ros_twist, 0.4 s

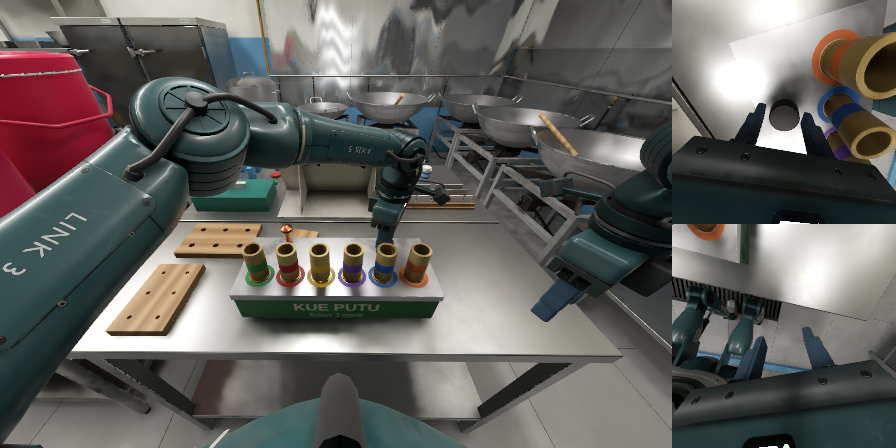R 296 -301 195, -1 0 -100, 44 -90 0, 50. L 495 -107 123, 1 0 -100, -89 45 -1, 50. Base. Head 1 38. Camera 116 1 469, 79 1 -62, 1 -100 0

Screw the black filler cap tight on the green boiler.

right_twist: {linear: {x: 0.000, y: 0.000, z: 0.000}, angular: {x: 0.00, y: 0.00, z: 0.00}}
right_gripper: {position: 0.050}
left_twist: {linear: {x: 0.000, y: -0.001, z: 0.000}, angular: {x: 0.00, y: 0.00, z: 0.19}}
left_gripper: {position: 0.050}
cmd_vel: {linear: {x: 0.000, y: 0.000}, angular: {z: 0.000}}
head: {pan: 0.00, tilt: 0.00}
